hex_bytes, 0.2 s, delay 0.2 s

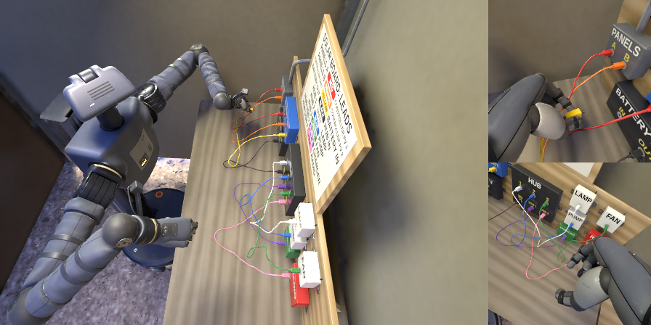R -145 754 270, -2 97 26, 100 0 7, 24, tips 15 20 125, 15 74 125, 7 43 74, -10 40 66, -21 39 60. L 69 913 931, 59 80 2, 3 1 -100, 0, tips 19 -36 124, 16 -58 125, 7 -46 62, -10 -43 55, -22 -42 50. Base. Camera 1116, 4 83 56, 100 -5 0

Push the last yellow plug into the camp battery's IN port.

800800800800800800C178008008008008008008008008008008008008008008007FF7199358228137D8FFF800800800800800800800800800800800800800800800800800800
